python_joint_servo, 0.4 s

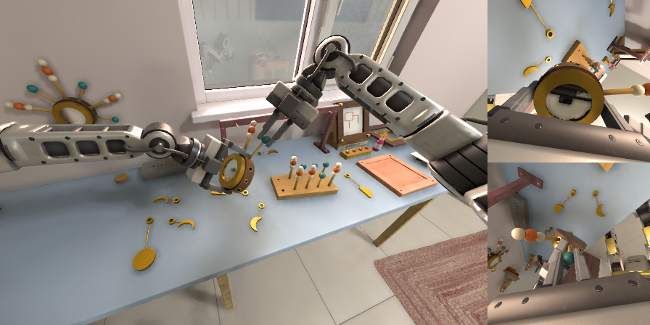R joints 83 22 -61 75 -74 93 -97, 488 -17 274, -16 56 -82, -50 -76 -42, 20. L joints 95 52 -104 115 -84 30 -82, 456 56 180, 29 -71 -64, 53 -44 73, 104. Torso joints 362. Base. Camera 126 8 487, 77 7 -63, 9 -100 0
right.servo_j([1.455, 0.386, -1.063, 1.311, -1.298, 1.618, -1.695])
right.gripper.move(0.020)
left.servo_j([1.650, 0.913, -1.810, 2.009, -1.462, 0.524, -1.425])
left.gripper.move(0.104)
torso.move(0.362)
base.move(0.000, 0.000, 0.000)

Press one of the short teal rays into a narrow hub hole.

right.servo_j([1.429, 0.377, -1.077, 1.340, -1.317, 1.584, -1.678])
right.gripper.move(0.000)
left.servo_j([1.659, 0.905, -1.800, 2.006, -1.455, 0.530, -1.415])
left.gripper.move(0.094)
